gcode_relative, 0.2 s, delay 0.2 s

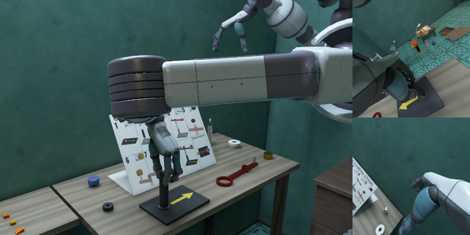R 593 -383 467, 0 0 -100, 100 0 0, 119, tips 21 -14 152, 34 130 154, 9 130 155. L 542 247 126, -1 -1 -100, 95 -32 0, 22, tips 21 -35 153, 34 -79 155, 9 -77 154. Camera 33 1043 627, 48 -82 -31, -86 -51 1

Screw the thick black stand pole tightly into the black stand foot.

T2 G91 G1 X-0.7 Y1.4 Z-0.3 A0.2 B-0.1 C17.6 S26.5
T2 M100 (thumb) 0.4 3.2 0.1
T2 M100 (index) 0.2 -2.9 0.2
T2 M100 (middle) 0.0 -3.1 0.1
